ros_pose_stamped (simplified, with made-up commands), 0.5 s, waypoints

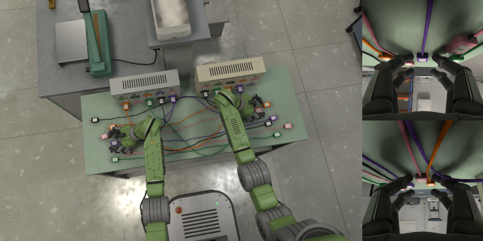R 567 -319 877, -6 -73 -68, 100 -9 0, 37, tips 19 -26 146, 18 26 147, -18 26 147, -18 -26 147. L 522 349 877, 0 73 -69, -100 0 0, 36, tips 19 26 146, 18 -26 146, -18 -26 147, -18 26 147. Base. Camera 280 91 2014, 25 -4 -97, -17 -99 0
right_pose: {position: {x: 0.5669, y: -0.3195, z: 0.8771}, orientation: {x: 0.676, y: 0.620, z: -0.293, w: 0.269}}
right_gripper: {position: 0.0365}
right_thumb: {thumb_x: 0.0187, thumb_y: -0.0262, thumb_z: 0.1464}
right_index: {index_x: 0.0184, index_y: 0.0263, index_z: 0.1466}
right_middle: {middle_x: -0.0184, middle_y: 0.0259, middle_z: 0.1470}
right_ring: {ring_x: -0.0184, ring_y: -0.0259, ring_z: 0.1469}
left_pose: {position: {x: 0.5223, y: 0.3489, z: 0.8768}, orientation: {x: -0.648, y: 0.650, z: 0.280, w: 0.280}}
left_gripper: {position: 0.0356}
left_thumb: {thumb_x: 0.0185, thumb_y: 0.0259, thumb_z: 0.1464}
left_index: {index_x: 0.0184, index_y: -0.0256, index_z: 0.1463}
left_middle: {middle_x: -0.0184, middle_y: -0.0262, middle_z: 0.1466}
left_ring: {ring_x: -0.0184, ring_y: 0.0257, ring_z: 0.1468}
base: {forward: 0.0000, left: 0.0000, turn_left: 0.000}

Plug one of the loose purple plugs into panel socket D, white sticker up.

right_pose: {position: {x: 0.5669, y: -0.3193, z: 0.8764}, orientation: {x: 0.678, y: 0.617, z: -0.295, w: 0.268}}
right_gripper: {position: 0.0106}
right_thumb: {thumb_x: 0.0187, thumb_y: -0.0174, thumb_z: 0.1464}
right_index: {index_x: 0.0184, index_y: 0.0182, index_z: 0.1467}
right_middle: {middle_x: -0.0184, middle_y: 0.0152, middle_z: 0.1470}
right_ring: {ring_x: -0.0184, ring_y: -0.0155, ring_z: 0.1469}
left_pose: {position: {x: 0.5226, y: 0.3490, z: 0.8761}, orientation: {x: -0.648, y: 0.651, z: 0.281, w: 0.280}}
left_gripper: {position: 0.0211}
left_thumb: {thumb_x: 0.0185, thumb_y: 0.0179, thumb_z: 0.1464}
left_index: {index_x: 0.0184, index_y: -0.0188, index_z: 0.1468}
left_middle: {middle_x: -0.0184, middle_y: -0.0173, middle_z: 0.1466}
left_ring: {ring_x: -0.0184, ring_y: 0.0168, ring_z: 0.1468}
